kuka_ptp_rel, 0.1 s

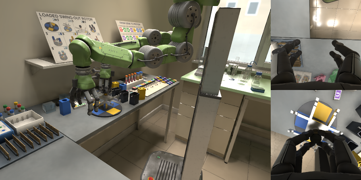R joints -45 40 40 1 29 -97 154, 489 210 133, 0 0 -100, 18 -98 0, 10, tips 19 -13 146, 18 13 146, -18 9 147, -18 -9 146. L joints 46 -3 72 34 47 -130 -13, 404 539 185, 0 0 -100, -97 24 0, 87, tips 18 52 147, 18 -51 146, -18 -51 147, -18 51 147. Torso joints 807. Base. Camera -12 1083 527, 31 -88 -35, -93 -35 7

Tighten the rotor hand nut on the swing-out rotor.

R: GRIP(0.1)
L: GRIP(87.6)
